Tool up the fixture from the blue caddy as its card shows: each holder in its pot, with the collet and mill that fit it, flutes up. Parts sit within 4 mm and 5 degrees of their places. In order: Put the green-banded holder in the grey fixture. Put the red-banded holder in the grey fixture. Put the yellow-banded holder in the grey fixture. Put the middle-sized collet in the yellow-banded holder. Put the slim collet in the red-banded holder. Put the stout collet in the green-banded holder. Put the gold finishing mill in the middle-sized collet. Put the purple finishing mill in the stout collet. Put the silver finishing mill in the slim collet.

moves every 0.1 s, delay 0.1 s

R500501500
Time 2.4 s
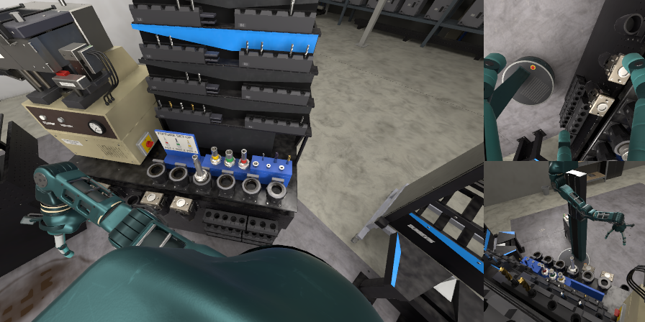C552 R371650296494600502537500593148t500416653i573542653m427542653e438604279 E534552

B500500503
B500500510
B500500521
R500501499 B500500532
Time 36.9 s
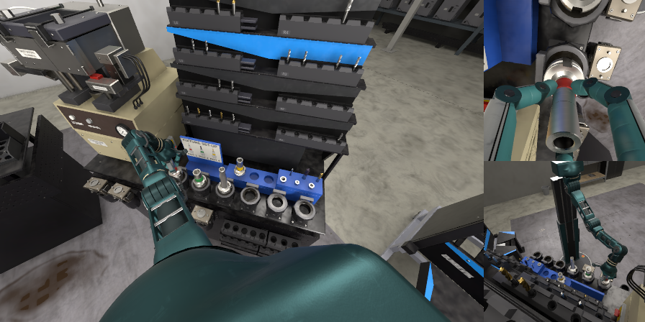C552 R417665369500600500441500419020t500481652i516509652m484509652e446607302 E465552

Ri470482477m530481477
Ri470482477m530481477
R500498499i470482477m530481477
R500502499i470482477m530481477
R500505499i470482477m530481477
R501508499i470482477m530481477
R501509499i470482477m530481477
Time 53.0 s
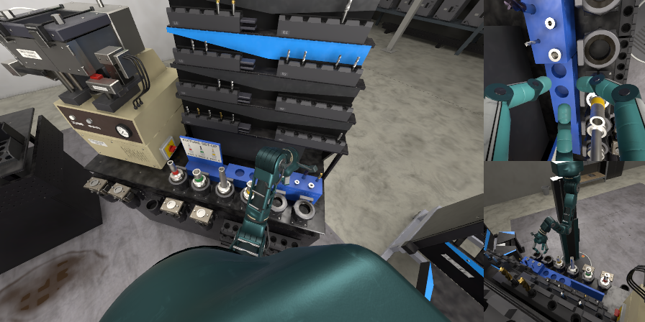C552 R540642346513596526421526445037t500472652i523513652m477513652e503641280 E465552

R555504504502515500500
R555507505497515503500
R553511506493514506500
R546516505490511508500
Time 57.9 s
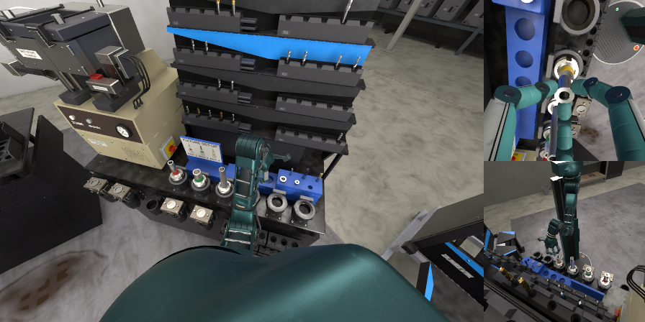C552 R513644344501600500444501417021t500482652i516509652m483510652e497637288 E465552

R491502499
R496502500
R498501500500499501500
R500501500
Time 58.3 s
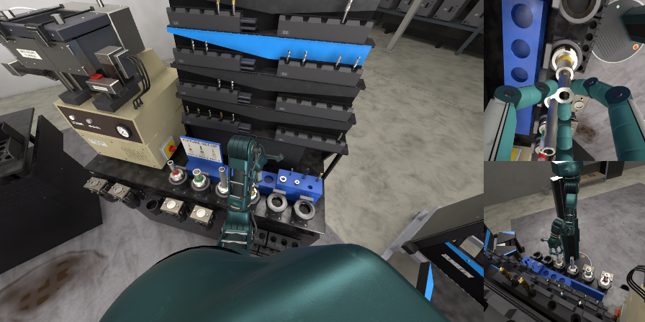C552 R508644344501600500446501416021t500482652i516509652m483510652e495638287 E465552

hold
hold
R500505500
R500508500
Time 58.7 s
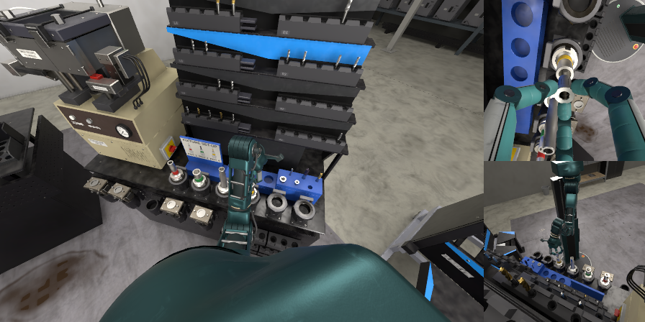C552 R508644344500600500447500415021t500482652i516509652m483510652e495638287 E465552

R500510500
R500510499
R500509500
R500508500
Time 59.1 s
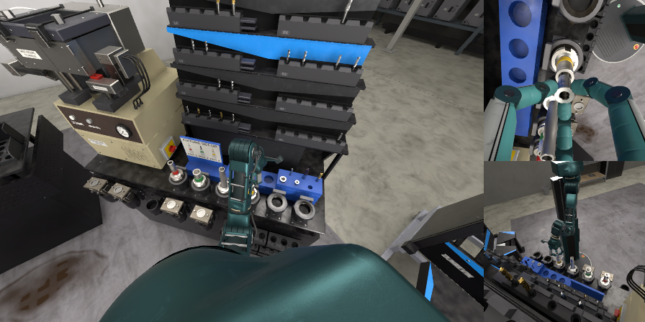C552 R508648344500600500447500415021t500482652i516509652m483510652e495639285 E465552

R500509500
R500511500
R500514500
R500516499
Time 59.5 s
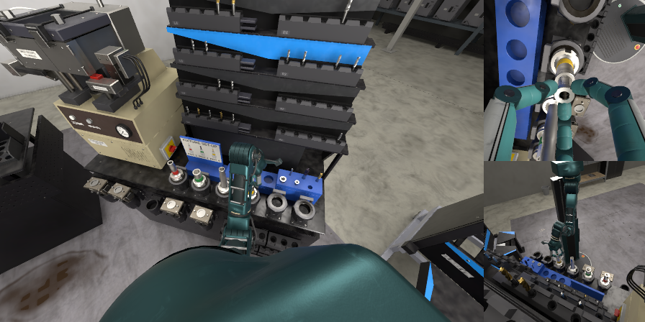C552 R508651344500600500447500415021t500482652i516509652m483510652e494641282 E465552

R499515499
R499511500
R500506500
hold
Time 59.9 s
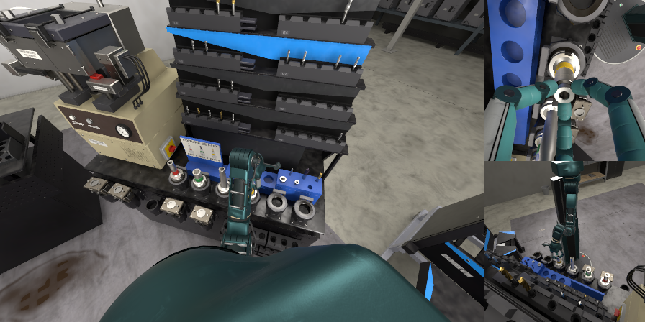C552 R508657344500600500447500415021t500482652i516509652m483510652e494642279 E465552

hold
Rt500506497i491495496m508495496
Rt500502499i497498499m503498499
Rt500499500i501500500m499500500
Rt500499500i501501500m499501500
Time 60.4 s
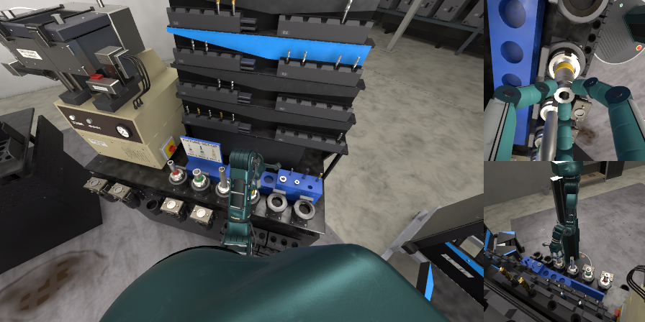C552 R508657344500600500447500415022t500481652i516509652m483510652e494642279 E465552

Rt500498500i502501500m499501500
Rt500498500i502501500m498501500
Rt500495500i505503500m496502500
Rt500495500i506503500m496502500
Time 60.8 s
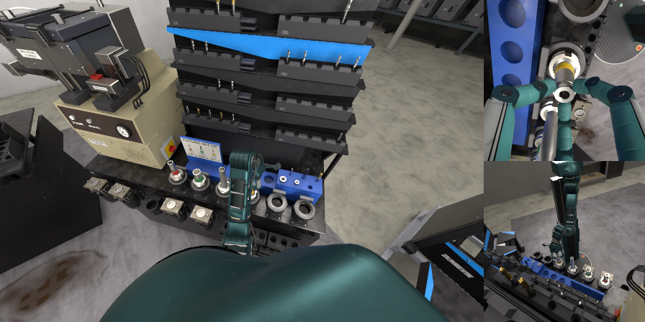C552 R508657344500600500447500415026t500479652i518511652m481511652e494642279 E465552

Ri504502500
hold
hold
hold
R500499500
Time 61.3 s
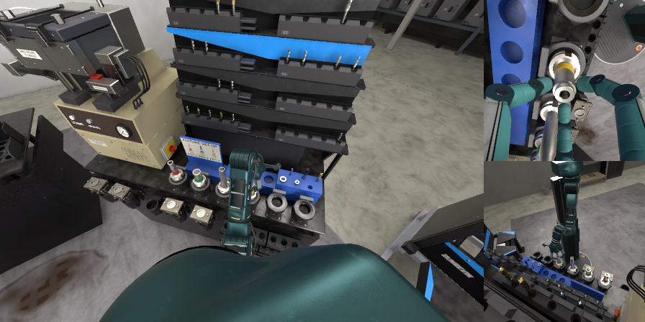C552 R508657344500600500447500415036t500474652i523513652m477513652e494642279 E465552

R500496500
R500491500
R502483501500502500500
R506476501499504500500t500501500i499499500m501499500
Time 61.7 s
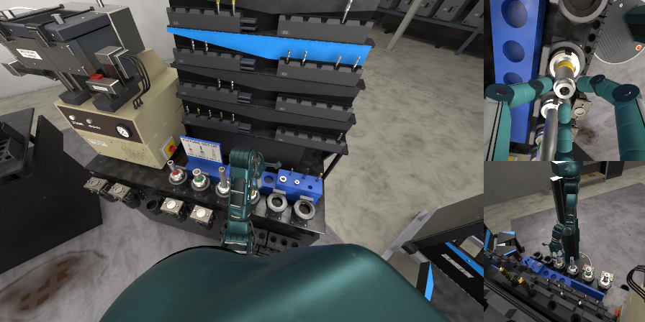C552 R508654344500600501447500415036t500474652i523513652m477513652e494642280 E465552

R519473504499508500500t500502500i496498499m504498499
R532475506500512500500t500501500i499499500m501500500
R541481507500516500500t500502500i497498499m504498499
R545489508500518500500t500500501i501500501m499501501
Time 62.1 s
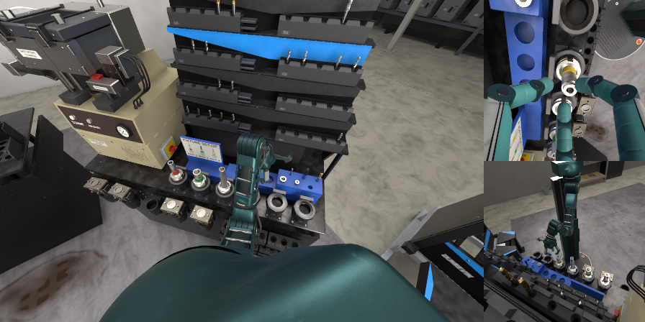C552 R518643346500600501436500423032t500475652i521512652m479512652e498637288 E465552

R545496508500519499500
R544500508500518499500
R542503507500518499500
R542505508500519500500
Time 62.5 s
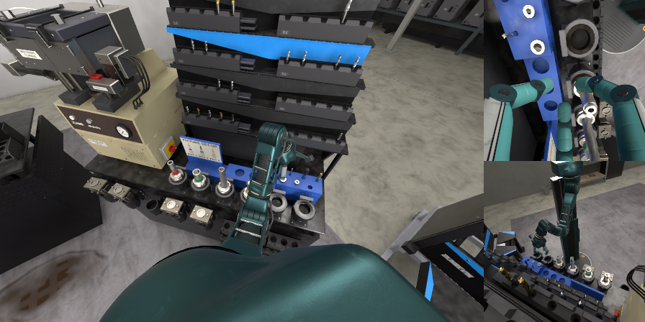C552 R536641349500600500418500443033t500475653i521512653m479512653e506632294 E465552

R543509508500519500500
R544512508500518499500
R539517507500516499500
R533521506501513499500
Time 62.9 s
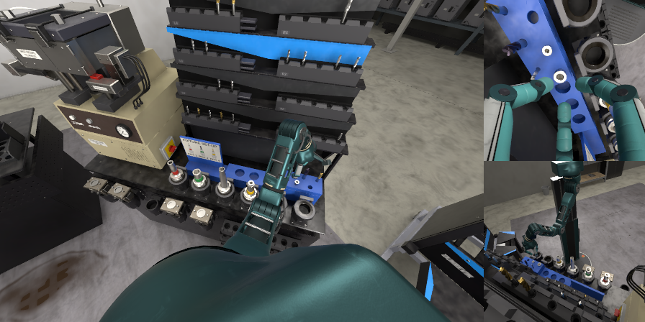C552 R554645352500600499406499467033t500475653i521512653m479512653e514627297 E465552

R523522504501509499500
R514520502501506499500
R506515501500504499500
R502510501
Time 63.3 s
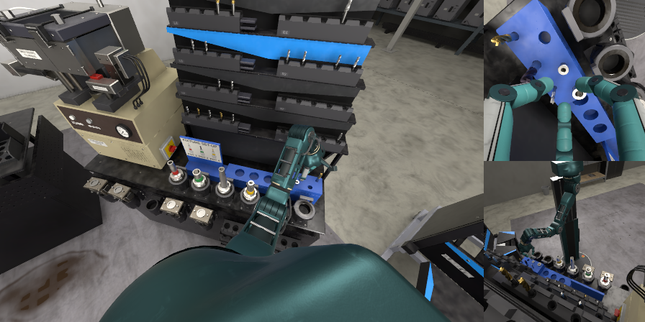C552 R563653353500600500402500479033t500475653i522512653m479512653e518625297 E465552

R500505501
hold
hold
hold
R500506499
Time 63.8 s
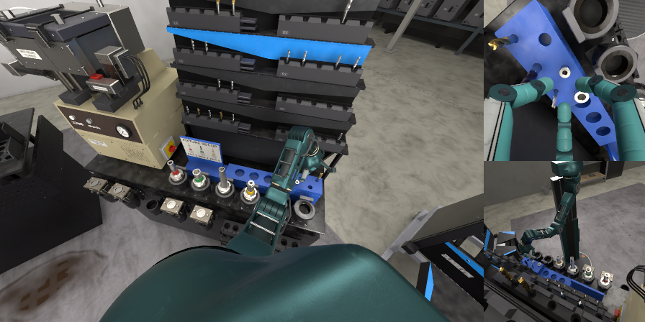C552 R563655354500600500402500480033t500475653i522512653m479512653e518625297 E465552

R500513499
R500524500
R500531500t500502500i499500500m501499500
R499533500i498499500
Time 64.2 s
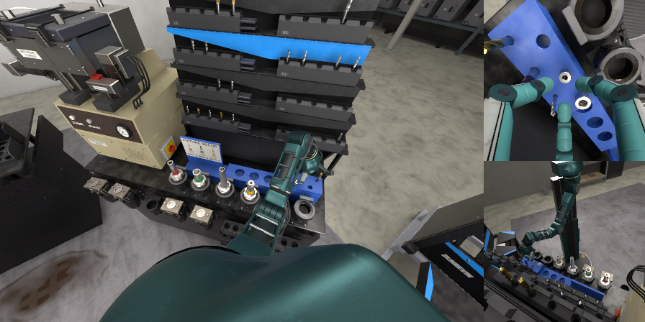C552 R563661354500600499402500480033t500475653i521512653m479512653e518627296 E465552

R500528500501500500500t500504500i497498500m503498500
R500520500t500506500i495497500m505497500
R500513499t500506500i495497500m505497500
Rt500506500i495497500m505497500
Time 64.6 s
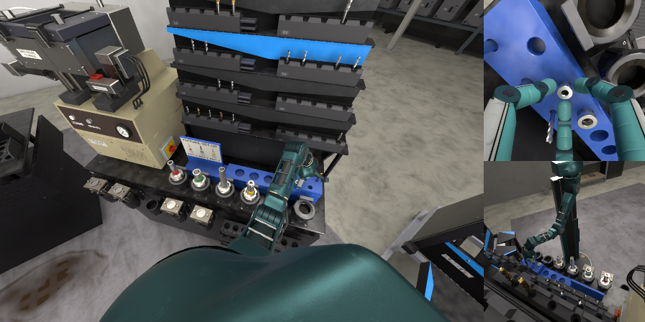C552 R563672354500600500402500480022t500482653i517510653m483510653e516630293 E465552

R500502500t500506500i495497500m505497500
Rt500501499i497499499m501499499
Rt500504498i495497497m506497497
Rt500508495i490494494m511494494
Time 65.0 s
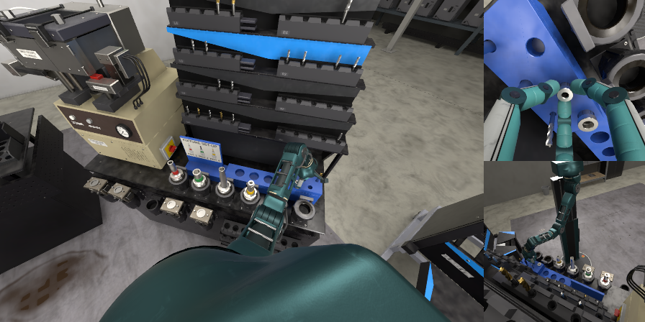C552 R563672354500600500402500480018t500484653i515509653m484509653e516630293 E465552

Rt500511495i487493493m514492493
R500500500m513492493
R500495500
R500489500
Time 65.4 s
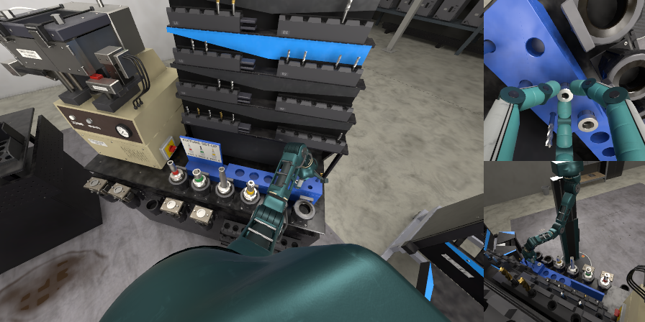C552 R563672354500600500402500480016t500485652i514508652m485509653e516630293 E465552

R499481500
R497474500
R487468502500498500500
R475468503499496500500
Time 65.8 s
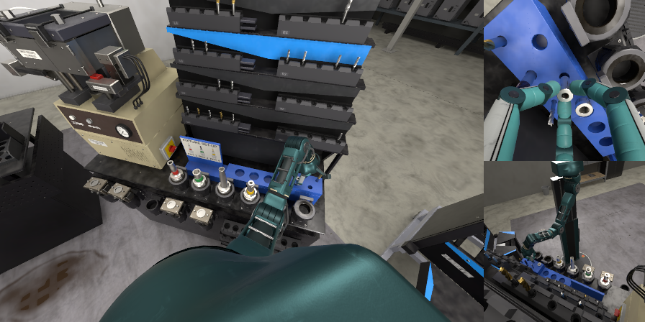C552 R562663354501600501402501479016t500485652i514508652m485509653e517628294 E465552

R462470505499494500500
R453474507500493500500
R447478508500492501500
R445482508499492501500
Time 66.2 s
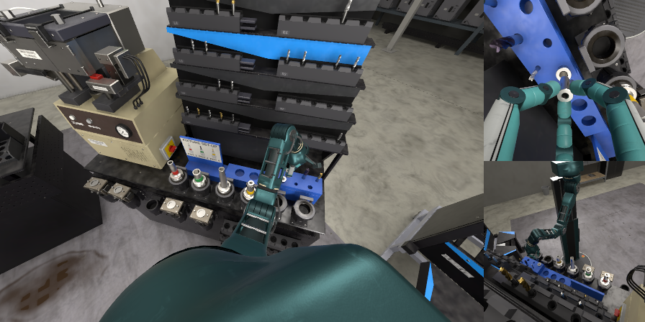C552 R546651356501600501404501471016t500485652i514508652m485509653e511628297 E465552

R445485508499492500500
R444488508500492500500
R444490509500491501500
R443491509500491501500
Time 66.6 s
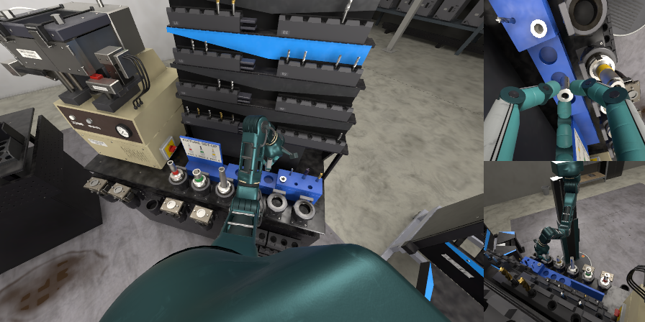C552 R523644359501600501408501460016t500485652i514508652m485509653e500628300 E465552

R443492509499491501500
R443493509499491500500
R444493509500491500500
R443492508500491501500
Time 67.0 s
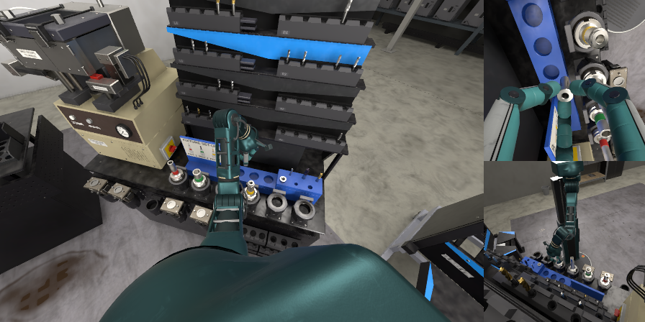C552 R499641363501600500414501448016t500485652i514508652m485509653e488626303 E465552

R443490507500491501500
R444489507500492500500
R444488507500492500500
R444487506500492501500
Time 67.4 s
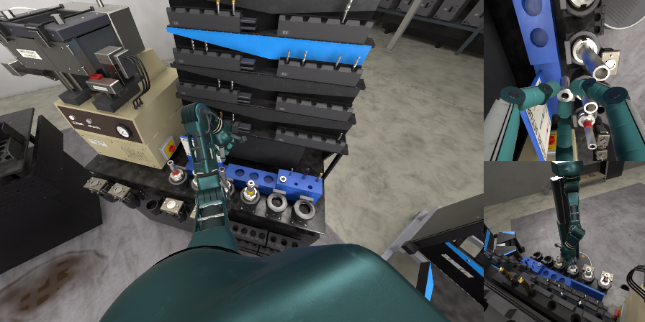C552 R476636367501600500421501438016t500485652i514508652m485509653e476621306 E465552

R444488505500493501500
R444490504500494500500
R443493504501495500500
R442496503501495501500
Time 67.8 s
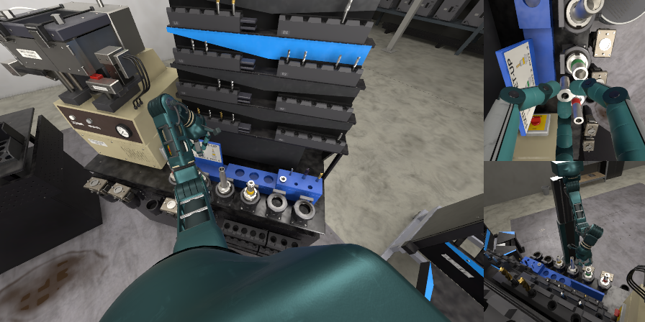C552 R452631369501600500428500431016t500485652i514508652m485509653e463613308 E465552

R442501502500496501500
R443505502500497501500
R449511501
R457515501501498500500
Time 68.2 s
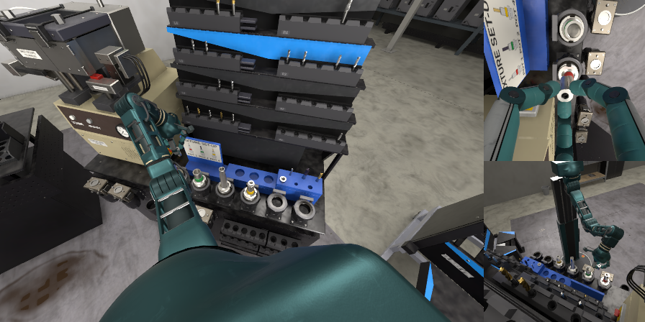C552 R426633370500600500432500427016t500485652i514508652m485509653e448602307 E465552

R469518501
R480517500
R490514500500500501500
R497510501t500509496i487494493m514492492
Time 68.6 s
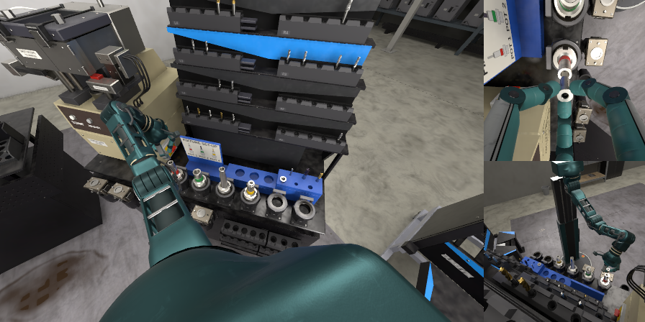C552 R417639370501600500433501426016t500485652i514508652m485509653e443598306 E465552

R500506501
hold
hold
hold
R500505500
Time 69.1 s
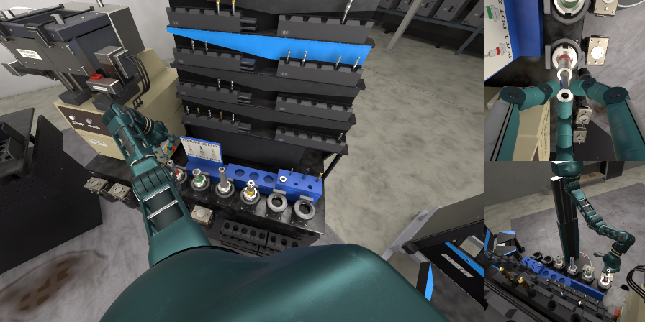C552 R416641370500600500433500426016t500485652i514508652m485508652e443598306 E465552

R501509500
R501511500
R501510500
R500508500
